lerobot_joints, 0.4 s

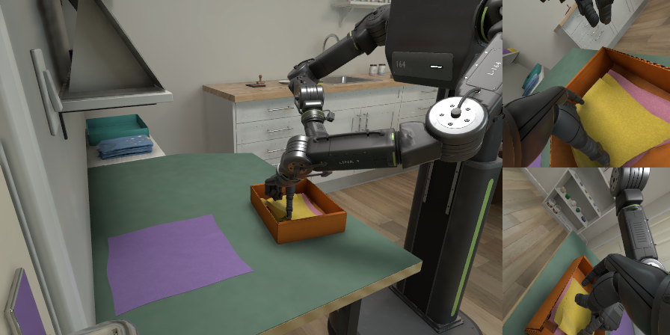R joints 44 44 -74 118 55 -47 -22, 399 -32 117, 21 5 -98, 6 100 7, 8, tips 12 25 104, 13 54 106, 6 37 62, -8 33 55, -18 32 50. L joints 47 16 -69 63 82 -54 -64, 513 -10 25, 7 -1 -100, 6 100 0, 61, tips 13 11 103, 13 -89 103, 6 -36 62, -8 -34 56, -18 -32 50. Torso joints 799. Base. Camera 848 669 435, -32 -87 -37, -94 35 -1
{"right_j1.pos": 43.6, "right_j2.pos": 43.8, "right_j3.pos": -74.3, "right_j4.pos": 117.7, "right_j5.pos": 55.3, "right_j6.pos": -46.6, "right_j7.pos": -21.6, "right_grip.pos": 10, "right_thumb_x.pos": 12.5, "right_thumb_y.pos": 24.9, "right_thumb_z.pos": 104.1, "right_index_x.pos": 12.8, "right_index_y.pos": 53.6, "right_index_z.pos": 105.6, "right_middle_x.pos": 5.6, "right_middle_y.pos": 36.7, "right_middle_z.pos": 62.3, "right_ring_x.pos": -8.0, "right_ring_y.pos": 33.5, "right_ring_z.pos": 55.4, "right_little_x.pos": -18.3, "right_little_y.pos": 32.2, "right_little_z.pos": 49.7, "left_j1.pos": 47.3, "left_j2.pos": 15.6, "left_j3.pos": -68.6, "left_j4.pos": 63.2, "left_j5.pos": 81.8, "left_j6.pos": -53.9, "left_j7.pos": -64.3, "left_grip.pos": 76, "left_thumb_x.pos": 12.5, "left_thumb_y.pos": 10.7, "left_thumb_z.pos": 103.2, "left_index_x.pos": 12.9, "left_index_y.pos": -89.2, "left_index_z.pos": 103.4, "left_middle_x.pos": 5.6, "left_middle_y.pos": -36.5, "left_middle_z.pos": 62.0, "left_ring_x.pos": -8.2, "left_ring_y.pos": -33.7, "left_ring_z.pos": 55.8, "left_little_x.pos": -17.5, "left_little_y.pos": -32.5, "left_little_z.pos": 50.4, "t1.pos": 799.2, "forward.pos": 0.0, "left.pos": 0.0, "turn_left.pos": 0.0}

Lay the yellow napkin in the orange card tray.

{"right_j1.pos": 43.6, "right_j2.pos": 43.8, "right_j3.pos": -74.3, "right_j4.pos": 117.7, "right_j5.pos": 55.3, "right_j6.pos": -46.6, "right_j7.pos": -21.6, "right_grip.pos": 10, "right_thumb_x.pos": 12.3, "right_thumb_y.pos": 25.3, "right_thumb_z.pos": 104.0, "right_index_x.pos": 12.0, "right_index_y.pos": 53.9, "right_index_z.pos": 105.2, "right_middle_x.pos": 5.6, "right_middle_y.pos": 36.7, "right_middle_z.pos": 62.5, "right_ring_x.pos": -8.1, "right_ring_y.pos": 34.2, "right_ring_z.pos": 54.7, "right_little_x.pos": -18.2, "right_little_y.pos": 32.2, "right_little_z.pos": 49.8, "left_j1.pos": 47.7, "left_j2.pos": 13.6, "left_j3.pos": -68.1, "left_j4.pos": 58.8, "left_j5.pos": 82.4, "left_j6.pos": -53.4, "left_j7.pos": -67.5, "left_grip.pos": 76, "left_thumb_x.pos": 12.4, "left_thumb_y.pos": 10.6, "left_thumb_z.pos": 103.5, "left_index_x.pos": 12.9, "left_index_y.pos": -89.3, "left_index_z.pos": 103.3, "left_middle_x.pos": 5.6, "left_middle_y.pos": -36.4, "left_middle_z.pos": 62.1, "left_ring_x.pos": -8.2, "left_ring_y.pos": -33.8, "left_ring_z.pos": 55.8, "left_little_x.pos": -17.7, "left_little_y.pos": -32.9, "left_little_z.pos": 49.8, "t1.pos": 799.1, "forward.pos": 0.1, "left.pos": 0.0, "turn_left.pos": 0.0}
